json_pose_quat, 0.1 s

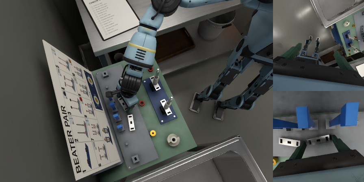R 430 -630 809, 20 -16 -97, -63 -78 0, 87. L 360 -61 1255, 0 0 -100, 0 -100 0, 110. Base. Camera 623 -480 1629, -31 -13 -94, -34 94 -1
{"right": {"position": [0.430, -0.630, 0.809], "rotation": [0.044, 0.935, -0.329, 0.124], "gripper": 0.087}, "left": {"position": [0.360, -0.061, 1.255], "rotation": [0.002, -1.000, 0.001, 0.001], "gripper": 0.110}, "base": [0.000, 0.000, 0.000]}

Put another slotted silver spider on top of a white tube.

{"right": {"position": [0.430, -0.630, 0.803], "rotation": [0.045, 0.935, -0.329, 0.126]}}
